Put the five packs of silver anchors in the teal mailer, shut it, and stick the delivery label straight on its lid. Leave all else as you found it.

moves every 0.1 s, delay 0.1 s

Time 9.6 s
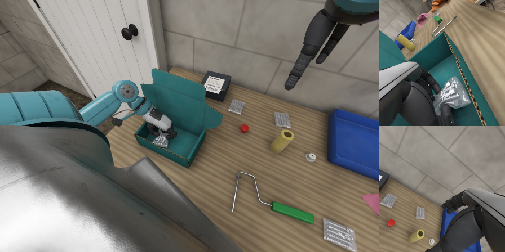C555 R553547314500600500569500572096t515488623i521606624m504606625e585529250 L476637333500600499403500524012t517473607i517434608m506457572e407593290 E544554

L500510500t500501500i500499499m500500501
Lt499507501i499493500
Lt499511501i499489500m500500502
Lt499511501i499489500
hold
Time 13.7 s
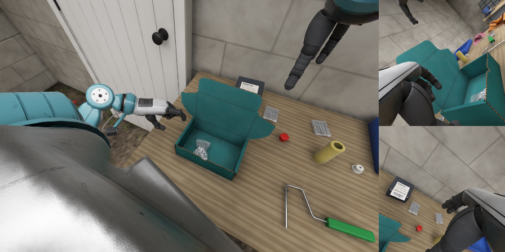C555 R553547313500600500569500572096t515488623i521606624m504606625e585529250 L487611331549587505413549492044t515494620i515413621m506457574e414602268 E544554

B490518500
hold
hold
hold
hold
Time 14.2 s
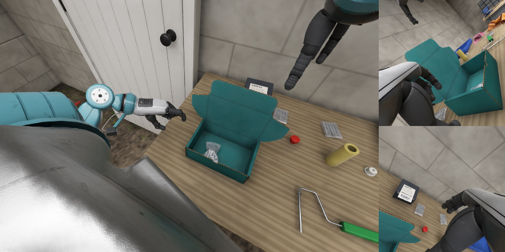C554 R553547314500600500569500572096t515488623i521606624m504606625e584529250 L487611331549587505413549492044t515494620i515413621m506457574e413602268 E544554

hold
hold
hold
E496500
E477500
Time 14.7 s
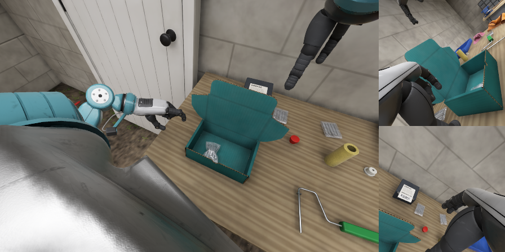C554 R553547314500600500569500572096t515488623i521606624m504606625e585529250 L487611331549587505413549492044t515494620i515413621m506457574e414602268 E544554

E446499
E412499
E387498
E377498
E384498
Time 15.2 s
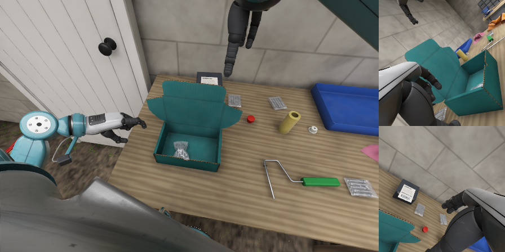C554 R518547327500600500537500593096t515488623i521606624m504606625e571529280 L450611318544587523423549460044t515494620i515413621m506457574e406602233 E522553

E408499
E443499
hold
hold
hold
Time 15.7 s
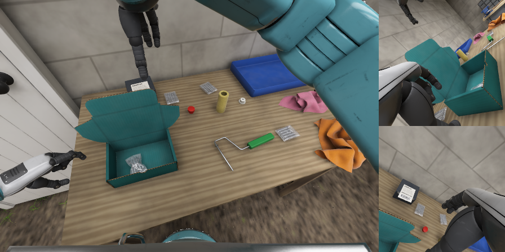C554 R479547326500600500499500600096t515488623i521606624m504606625e546529303 L420611292532587538444549434044t515494620i515413621m506457574e411602196 E499553

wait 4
Ri499500500m500493500
Ri497500500m500467494
Ri495500500m501445473
Ri495500500m502449457
Rm502472461
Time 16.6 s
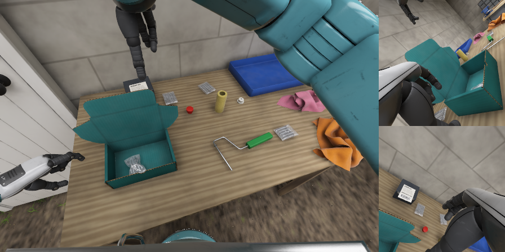C554 R479547326500600500498500600085t515488623i518605624m504571618e546529303 L420611292531587538444549433044t515494620i515413621m506457574e412602196 E499553

hold
Rm500497491
Rm500500494
hold
hold
